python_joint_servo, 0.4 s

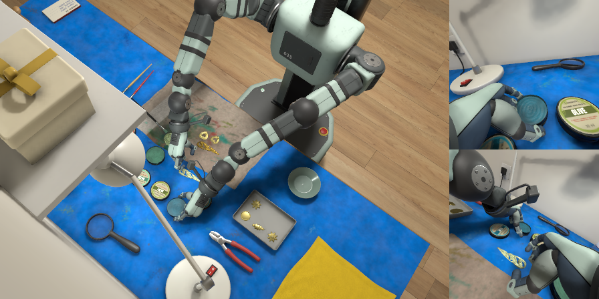R joints 129 8 17 81 -8 -14 4, 641 -63 46, -6 44 -90, 99 15 1, 26, tips 13 13 90, 13 65 92, 5 37 63, -8 34 55. L joints 103 -10 24 36 17 -13 34, 771 6 11, 30 -55 -78, -88 -48 0, 40, tips 14 -5 105, 13 -77 105, 5 -38 53, -8 -35 47. Torso joints 516. Camera 1026 290 1291, -36 -21 -91, -62 78 6
right.servo_j([2.255, 0.148, 0.304, 1.409, -0.147, -0.247, 0.063])
right.gripper.move(0.026)
right.move_thumb(0.013, 0.013, 0.090)
right.move_index(0.013, 0.065, 0.092)
right.move_middle(0.005, 0.037, 0.063)
right.move_ring(-0.008, 0.034, 0.055)
left.servo_j([1.796, -0.175, 0.426, 0.622, 0.293, -0.224, 0.599])
left.gripper.move(0.040)
left.move_thumb(0.014, -0.005, 0.105)
left.move_index(0.013, -0.077, 0.105)
left.move_middle(0.005, -0.038, 0.053)
left.move_ring(-0.008, -0.035, 0.047)
torso.move(0.516)

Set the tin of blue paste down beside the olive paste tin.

right.servo_j([2.147, 0.128, 0.308, 1.286, -0.155, -0.261, 0.061])
left.servo_j([1.806, -0.174, 0.429, 0.630, 0.296, -0.225, 0.601])
left.gripper.move(0.055)
left.move_thumb(0.013, 0.008, 0.104)
left.move_index(0.013, -0.084, 0.105)
left.move_middle(0.005, -0.037, 0.060)
left.move_ring(-0.008, -0.034, 0.052)
